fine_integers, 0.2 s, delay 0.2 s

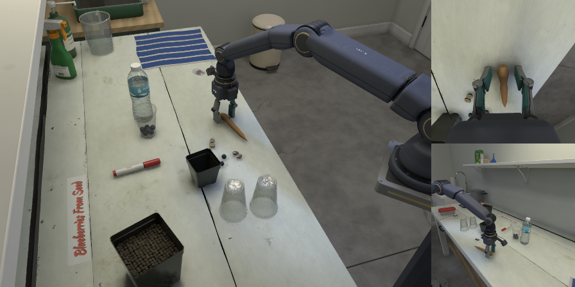R 671 -167 16, 0 0 -100, -50 -87 0, 46. Camera 231 700 771, 35 -65 -67, -88 -48 0
67083,-16722,1639,-30346,8065,-34,4594

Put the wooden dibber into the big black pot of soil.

67084,-16695,1688,-30351,8063,-44,593
